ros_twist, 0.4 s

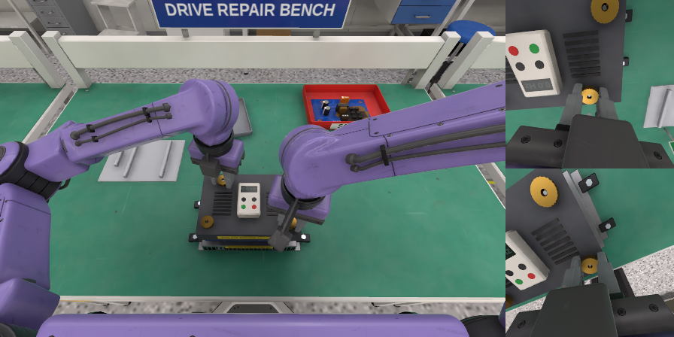R 295 -77 130, 0 0 -100, -29 -96 0, 24. L 395 68 131, 1 0 -100, 29 96 0, 23. Base. Head 0 56. Camera 122 0 571, 57 0 -82, 0 -100 0

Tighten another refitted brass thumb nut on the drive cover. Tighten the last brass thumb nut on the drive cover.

right_twist: {linear: {x: -0.001, y: 0.000, z: 0.000}, angular: {x: 0.00, y: 0.00, z: -0.01}}
right_gripper: {position: 0.037}
left_twist: {linear: {x: 0.002, y: 0.000, z: 0.000}, angular: {x: 0.00, y: 0.02, z: 0.00}}
left_gripper: {position: 0.036}
cmd_vel: {linear: {x: 0.000, y: 0.000}, angular: {z: 0.000}}
head: {pan: 0.00, tilt: 0.00}
